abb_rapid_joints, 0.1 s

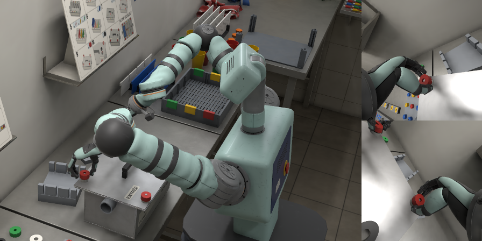R joints 117 56 -99 120 -129 65 -118, 479 -52 163, -1 -1 -100, 94 35 -1, 32, tips 12 17 104, 20 62 105, 5 62 105. L joints 126 61 -112 122 -132 93 -86, 482 176 164, 0 -1 -100, -82 -57 1, 30, tips 14 -17 104, 20 -60 105, 6 -60 105. Torso joints 228. Base. Camera -192 1438 1256, 26 -81 -53, -93 -36 11
T_ROB_R: MoveAbsJ [117.5,56.0,-99.3,119.6,-129.3,65.3,-118.3], vmax, fine, tool0;
T_ROB_R: g_MoveTo 32.1;
T_ROB_R: Set_thumb [12.2,17.1,104.2];
T_ROB_R: Set_index [20.3,61.5,104.9];
T_ROB_R: Set_middle [5.5,61.9,105.3];
T_ROB_L: MoveAbsJ [125.9,60.7,-111.7,122.3,-132.3,93.0,-85.9], vmax, fine, tool0;
T_ROB_L: g_MoveTo 30.3;
T_ROB_L: Set_thumb [13.6,-17.3,104.3];
T_ROB_L: Set_index [20.0,-59.8,105.3];
T_ROB_L: Set_middle [5.7,-60.5,105.4];
Set_torso [227.8];
Set_base [0.0,0.0,0.0];

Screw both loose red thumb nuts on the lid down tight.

T_ROB_R: MoveAbsJ [113.9,60.5,-97.8,117.2,-115.8,49.5,-143.1], vmax, fine, tool0;
T_ROB_R: g_MoveTo 23.8;
T_ROB_R: Set_thumb [12.9,21.4,104.2];
T_ROB_R: Set_index [20.3,57.6,104.9];
T_ROB_R: Set_middle [5.5,56.9,105.3];
T_ROB_L: MoveAbsJ [126.2,53.9,-111.8,115.1,-127.0,105.0,-76.0], vmax, fine, tool0;
T_ROB_L: g_MoveTo 22.4;
T_ROB_L: Set_thumb [12.5,-19.0,104.3];
T_ROB_L: Set_index [20.1,-55.6,105.3];
T_ROB_L: Set_middle [5.7,-55.4,105.4];
Set_base [0.0,-0.2,0.0];
